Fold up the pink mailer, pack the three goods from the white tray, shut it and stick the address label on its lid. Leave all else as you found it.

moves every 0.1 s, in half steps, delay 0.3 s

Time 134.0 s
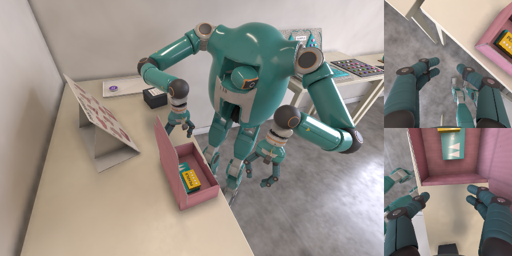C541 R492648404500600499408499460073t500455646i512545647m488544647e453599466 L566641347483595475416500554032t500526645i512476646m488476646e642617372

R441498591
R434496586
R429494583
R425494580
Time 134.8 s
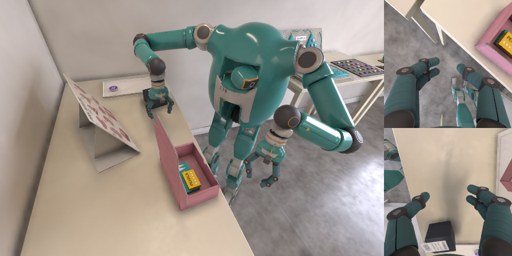C541 R466646444500600500408500460073t500455646i512545647m488544647e441586514 L566641347483595474416500554032t500526645i512476646m488476646e642617372

R425496580
R425496580
R425496580
R426498578
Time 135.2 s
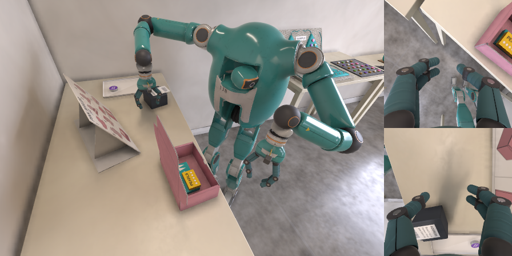C541 R450645462500600500409500460073t500455646i512545647m488544647e445568534 L566641347483595474416500554032t500526645i512476646m488476646e642617372

R425500580
R425502580
R423504579
R425506580500500500500
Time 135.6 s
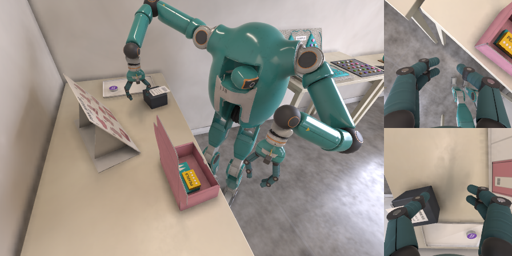C541 R433644479500600500409500460073t500455646i512545647m488544647e453549541 L566641347483595474416500554032t500526645i512476646m488476646e642617372

R425508580
R425508580
R425510580
R425510580
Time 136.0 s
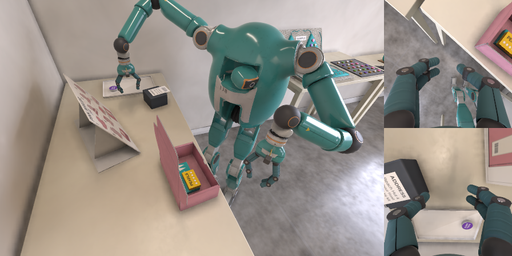C541 R419644495500600500408500460073t500455646i512545647m488544647e457542542 L566641347483595474416500554032t500526645i512476646m488476646e642617372

R425512580
R425512580
R425512580
R426510578
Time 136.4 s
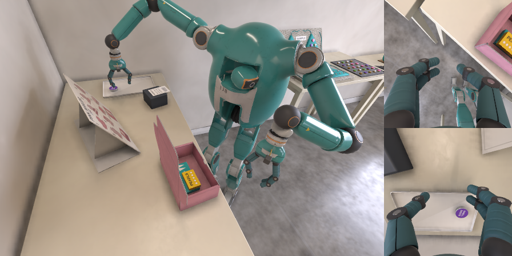C541 R400646515500600500408500460073t500455646i512545647m488544647e455546543 L566641347483595474416500554032t500526645i512476646m488476646e642617372

R436508566
R451506552
R472502529
hold
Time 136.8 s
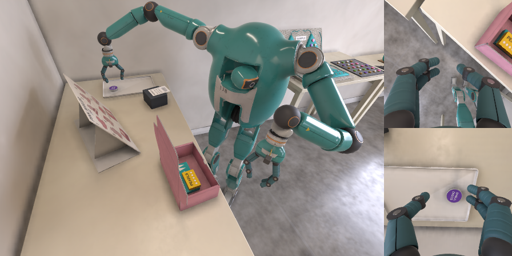C541 R386648530501600500409500460073t500455646i512545647m488544647e451559543 L566641347483595474416500554032t500526645i512476646m488476646e642617372

hold
hold
R498522501
R497546503e493530489
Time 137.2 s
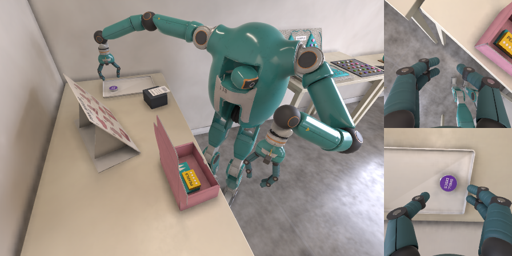C541 R377649539500600500409500459073t500455646i512545647m488544647e448568541 L566641347483595474416500554032t500526645i512476646m488476646e642617372

R495564503e491544483
R493566502
R496558501
R499544502
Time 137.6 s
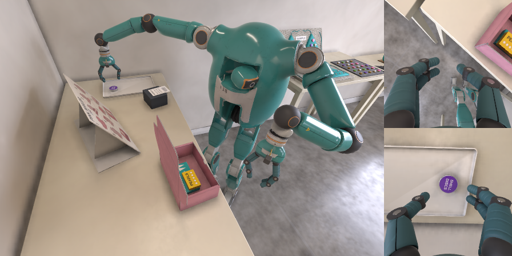C541 R377654540500600500409500460073t500455646i512545647m488544647e448572540 L566642347483595474416500554032t500526645i512476646m488476646e642617372

R500530500
R500522500
R500512500
hold
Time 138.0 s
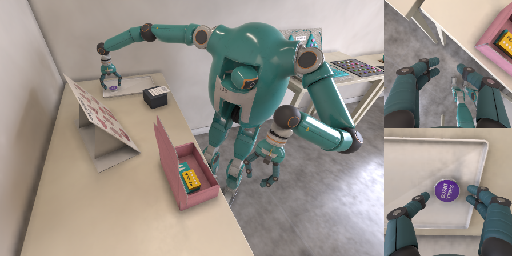C541 R376666540500600500409500460073t500455646i512545647m488544647e446582536 L566641347483595474416500554032t500526645i512476646m488476646e642617372

hold
Rt500504500i500496500m500496500
Ri500495500m500495500
Rt500505500m500495500
Rt500505500i500495500m500495500
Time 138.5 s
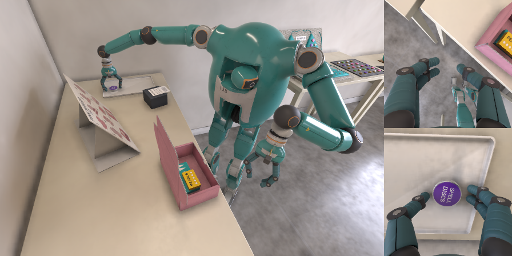C541 R376669540500600500409500460073t500455646i512545647m488544647e446585535 L566641347483595474416500554032t500526645i512476646m488476646e642617372

Rt500505500i500495500m500495500
Rt500505500i500495500m500495500
Rt500505500i500495500m500495500
Rt500505500i500495500m500495500
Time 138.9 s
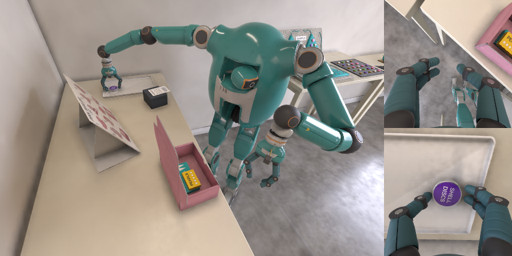C541 R376669540500600500409500460061t500461646i512539647m488539647e446585535 L566641347483595474416500554032t500526645i512476646m488476646e642617372

Rt500505500i500495500m500495500
Rt500501500i500499500m500495500
Rt500502500i500498500m500499500
Rt500506498i500496499m500497499
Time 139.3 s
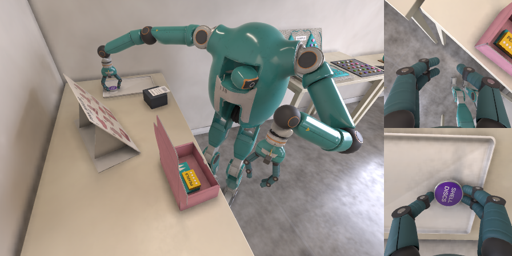C541 R376669540500600500409500460051t500466646i512534647m488533647e446585535 L566641347483595474416500554032t500526645i512476646m488476646e642617372

Rt500510498i500493499m500495499
Rt500511498m500494499
Ri500492499m500493499
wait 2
R500480500
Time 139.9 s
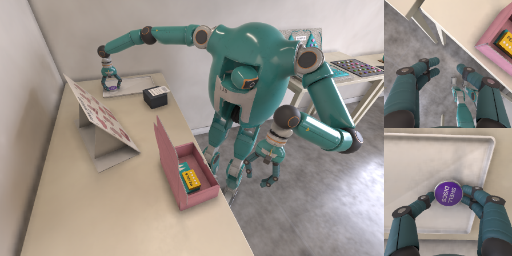C541 R376669540500600500409500460049t500467646i512534647m488532647e446585535 L566641347483595474416500554032t500526645i512476646m488476646e642617372

R502458499
R512440489
R525436472i500491498
R544448451
R562468435
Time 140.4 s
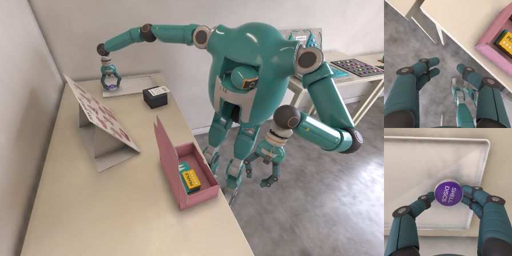C541 R376665540500600500409500460048t500468646i512534647m488531647e446580537 L566641347483595474416500554032t500526645i512476646m488476646e642617372

R571476426
R574478422
R574480422
R574480422
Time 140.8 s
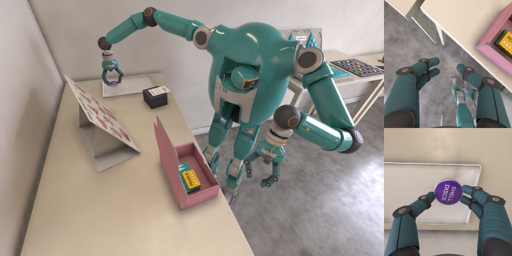C541 R385654530499600501409500460048t500468646i512534647m488531647e450561543 L566641347483595474416500554032t500526645i512476646m488476646e642617372

R574480422
R572480424
R572482424
R573482424
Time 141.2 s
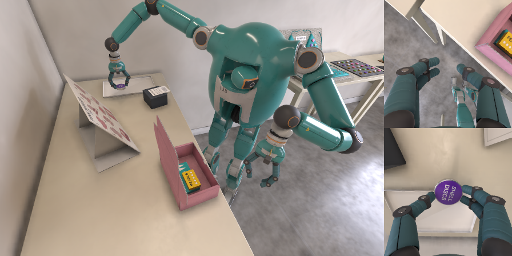C541 R401650513499600501409500460048t500468646i512534647m488531647e455548543 L566641347483595474416500554032t500526645i512476646m488476646e642617372

R573486424
R572488424
R572492422
R572494422
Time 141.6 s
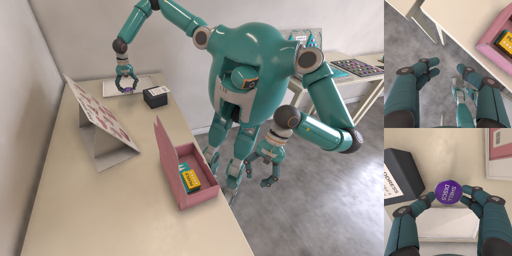C541 R415646498499600500409500459048t500468646i512534647m488531647e456543542 L566641347483595474416500554032t500526645i512476646m488476646e642617372

R572496422
R574500422
R574502422e465580464 Le502500501
R572502424
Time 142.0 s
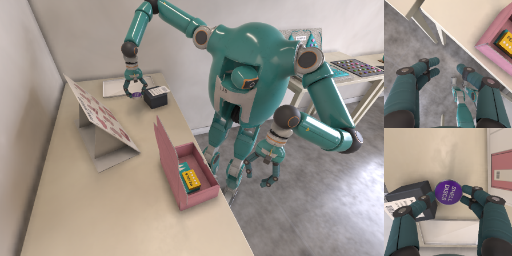C541 R433644479500600500409500460048t500468646i512534647m488531647e453549541 L566641347483595474416500554032t500526645i512476646m488476646e642617372

R572502422
R574506422
R573504424
R572504424
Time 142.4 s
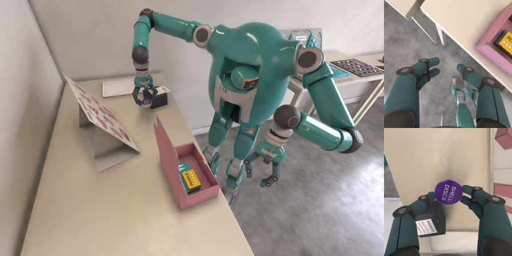C541 R449644462500600500408500460048t500468646i512534647m488531647e446567534 L566641347483595474416500554032t500526645i512476646m488476646e642617372

R570504421
R569504419
R568504416
R564504413
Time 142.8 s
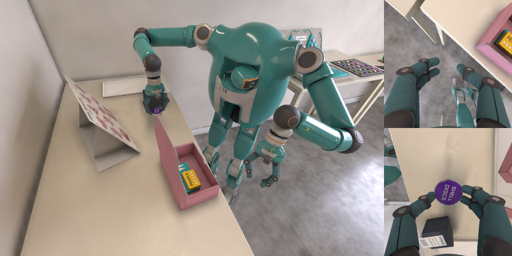C541 R465645445500600500408500460048t500468646i512534647m488531647e441585515 L566641347483595474416500554032t500526645i512476646m488476646e642617372

R557504409
R552504407
R546502405
R544502403
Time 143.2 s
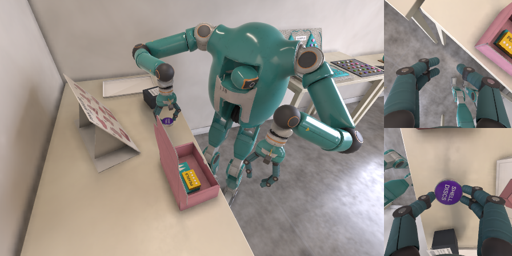C541 R480646426500600500408500460048t500468646i512534647m488531647e444596490 L566641347483595474416500554032t500526645i512476646m488476646e642617372

R543502402
R540504404
R538506403
R534510408
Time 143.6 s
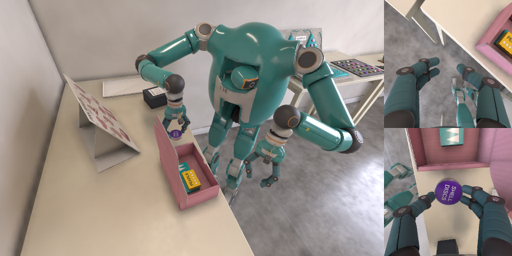C541 R491647405500600500408500460048t500468646i512534647m488531647e452599468 L566641347483595474416500554032t500526645i512476646m488476646e642617372

R519530432
R500552460
R491562483
R493558496e505518504
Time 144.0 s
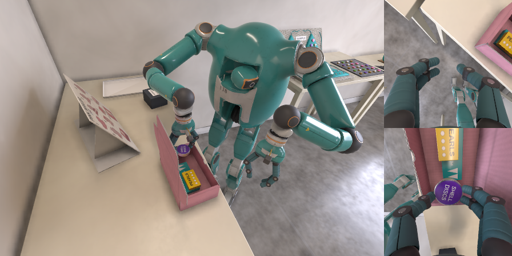C541 R499648384500600501408500460048t500468646i512534647m488531647e465598449 L566641347483595474416500554032t500526645i512476646m488476646e642617372

R496546499
R498536499
R500524500
R499516502
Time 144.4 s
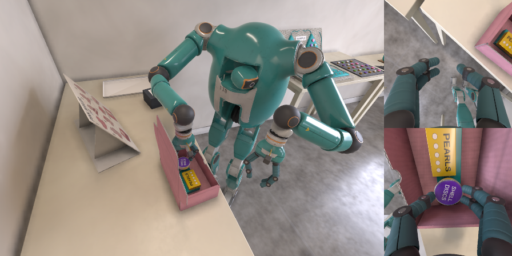C541 R498660379500600500408500460048t500468646i512534647m488531647e470602447 L566641347483595474416500554032t500526645i512476646m488476646e642617372

R499516502
hold
hold
hold
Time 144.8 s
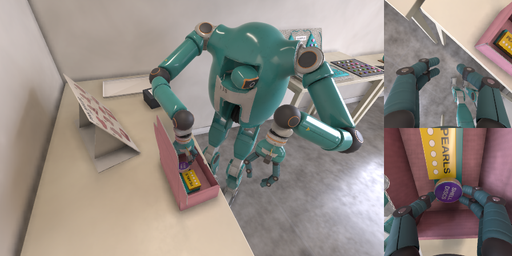C541 R498665378500600499408500460047t500468646i512534646m488529646e470604448 L566641347483595474416500554032t500526645i512476646m488476646e642617372

Rt500507498i500492499m500497499
Rt500503500i500497500m500499500
Rt500499500i500501500m500501500
Rt500498500i500502500m500502500
Rt500497500i500503500m500503500
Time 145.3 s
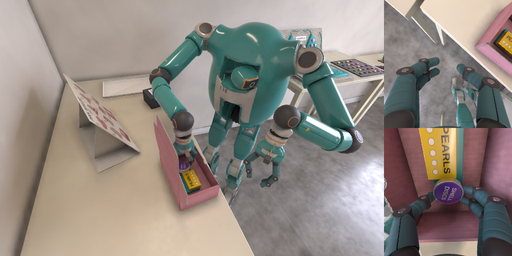C541 R498666379500600499408500460047t500468645i512534646m488530646e470604448 L566642347483595474416500554032t500526645i512476646m488476646e642617372

Rt500496500i500504500m500504500
Rt500493500i500506500m500509500
Ri500503500
Ri500502500
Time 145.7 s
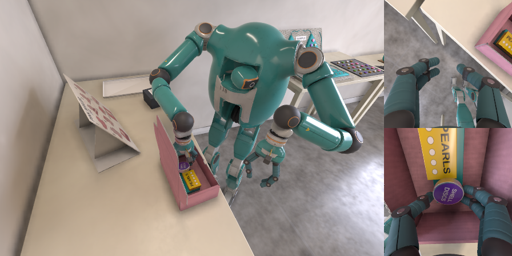C541 R498667379500600500408500460053t500465646i512537646m488532646e470605448 L566641347483595474416500554032t500526645i512476646m488476646e642617372

hold
hold
hold
hold
R500480500
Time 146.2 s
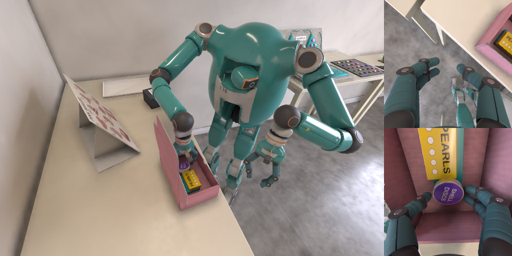C541 R498666379500600500408500460065t500459646i512540646m488540646e470605448 L566641347483595474416500554032t500526645i512476646m488476646e642617372

R502458501
R506434502
R512424508499498498500
R513434521492492491500
R511452531484488485500
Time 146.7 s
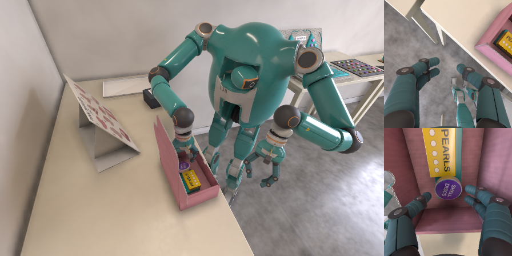C541 R498660379500600500408500460065t500459646i512540646m488540646e470603447 L566641347483595474416500554032t500526645i512476646m488476646e642617372

R506470535477484480500
R504482535475482480500
R502486534477482478500
R502486534477484478500e463518572
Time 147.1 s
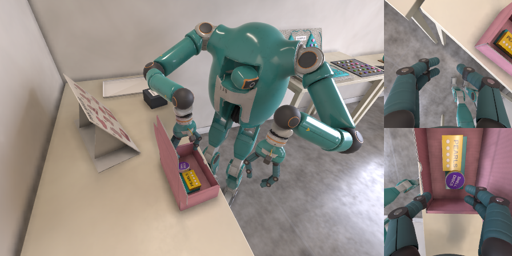C541 R501647383508599491411503454065t500459646i512540646m488540646e464600452 L566641347483595475416500554032t500526645i512476646m488476646e642617372

R502486534475484478500
R502488534475482478500
R503486532475482480500
R503486530477482480500
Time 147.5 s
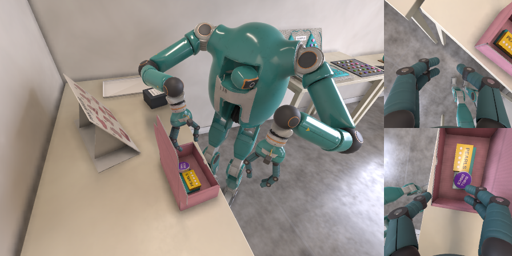C541 R502644390523594477418506443065t500459646i512540646m488540646e454604468 L566641347483595474416500554032t500526645i512476646m488476646e642617372

R502490528481484481500
R500494521486490485500
R499496510492494493500
R499498502497498497500
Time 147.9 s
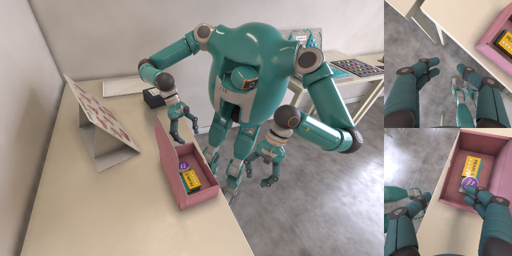C541 R503640397543582463429506430065t500459646i512540646m488540646e450609484 L566641347483595474416500554032t500526645i512476646m488476646e642617372

hold
hold
hold
B500502498
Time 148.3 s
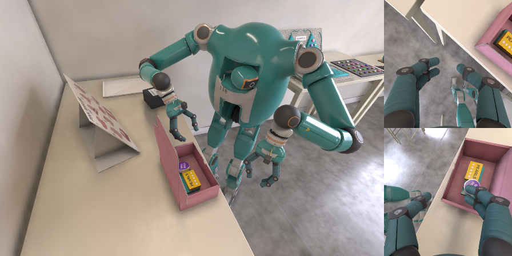C541 R503639399549578460432506427065t500459646i512540646m488540646e449611490 L566641347483595474416500554032t500526645i512476646m488476646e642617372

B500506494
B500510489
B499514485
B499518481
R502500501 B499521477
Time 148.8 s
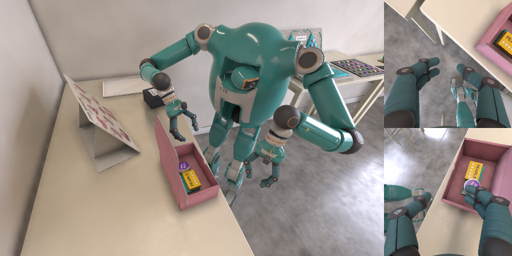C541 R503640399549578460431506428065t500459646i512540646m488540646e451611490 L565641346483595474416500555032t500526645i512476646m488476646e642617371

B499524474
B499527471
B500530468
B500533465
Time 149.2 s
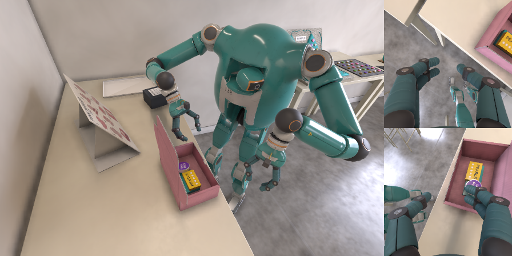C541 R506639399546578457426506433065t500459646i512540646m488540646e458611493 L564641343481595476420500560032t500526645i512476646m488476646e643617363

B500535463
B499536461
B499537460
B499537459
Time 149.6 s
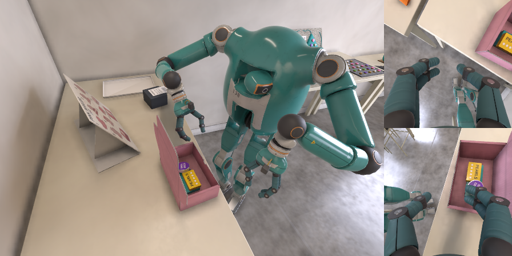C541 R510640399541578453420506440065t500459646i512540646m488540646e471611497 L562641336479595478427500568032t500526645i512476646m488476646e642617350

B500538459
B500538459
B500537460
B499536462
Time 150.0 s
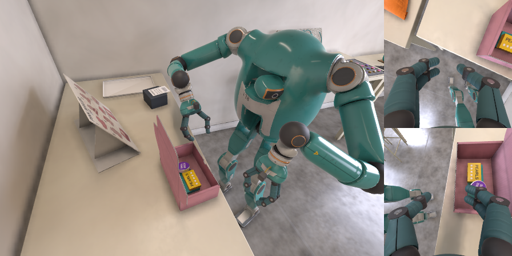C541 R515639398536578448414506449065t500459646i512540646m488540646e488611501 L559641331477595480434500575032t500526645i512476646m488476646e640617334

B499534463
B499532465
B500530468
B500528471
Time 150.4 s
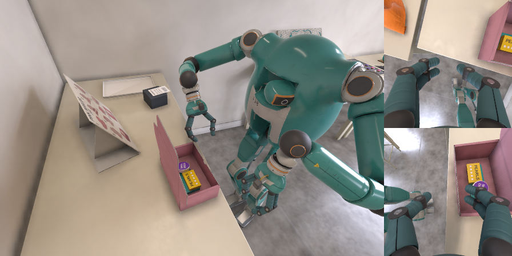C541 R519640397528578444408506462065t500459646i512540646m488540646e505611502 L555641323474595483445500584032t500526645i512476646m488476646e636617317

B499524474
B499521477
B499517481
B500513485
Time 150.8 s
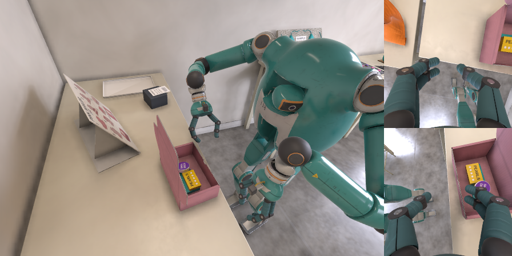C541 R523640395523578442405506471065t500459646i512540646m488540646e519611501 L551642319473595486454500589032t500526645i512476646m488476646e631617304

B500510490
B500506494
hold
hold
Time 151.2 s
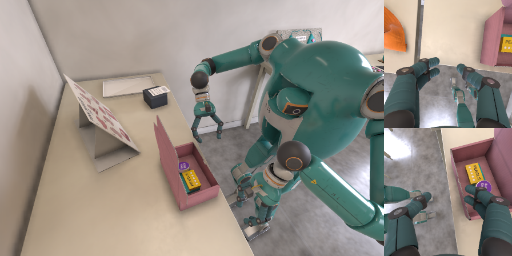C541 R525640394520578440403506476065t500459646i512540646m488540646e528611500 L549641317472595488459500591032t500526645i512476646m488476646e627617297

hold
hold
hold
R480482502496498499500t500506500i500494500m500494500 L489502515499500502500e488492498
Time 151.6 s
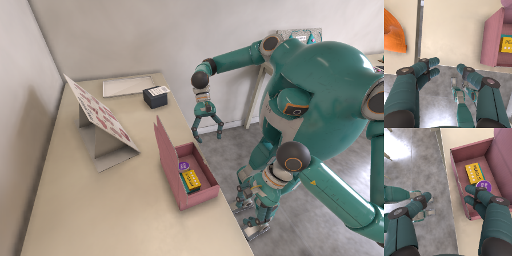C541 R525640394519578440403506476065t500459646i512540646m488540646e529611500 L548641316472595488459500591032t500526645i512476646m488476646e626617296

R458462506492496500500t500512500i500488500m500488500 L479504533499500504500e477486499
R439446508490494499500t500512500i500488500 L475506540499500504500e471494506
R428438509488492498500t500511500i500489500m500489500 L475508540499500504500
R424434510486492498500t500508498i500494499m500494499 L474508538499500504500
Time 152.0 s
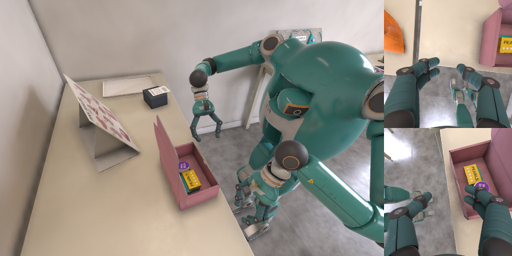C541 R522637394520577439403506475060t500461646i512538646m488538646e529610500 L547642319471595487459500591032t500526645i512476646m488476646e625616296

R424430510486492498500t500503500i500498500m500498500 L474504538498500506500
R424430510486492498500t500507498i500495499m500496499 L476506539498500506500
R424432508486492498500t500516495i500488497m500488497 L476506539
R424432508486492498500t500503500i500498500m500498500 L476506537499500504500
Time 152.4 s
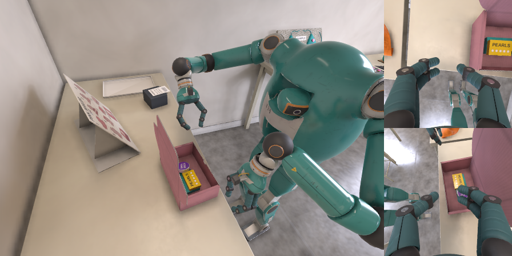C541 R506623396525570433405505469035t500474645i512526646m488526646e526605499 L541643327468594486459500591032t500526645i512476646m488476646e619617298

R423432506488492498500t500494502i500502501m500502501 L476506537496502505500
R420442496488494498500t500490503m500505502 L476506539498502506500
R419456484490496499500i500503501 L476506539499500504500
R434486469494498500500 L474506538499500504500e470502522
